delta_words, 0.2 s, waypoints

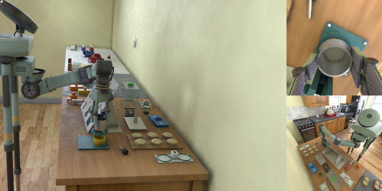R -155 531 1403, -1 100 0, -79 -1 -62, 57. Base. Camera 669, 2 27 96, 100 -9 0

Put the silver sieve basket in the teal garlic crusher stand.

R down 5 tipaway 0 close 7 B500500500
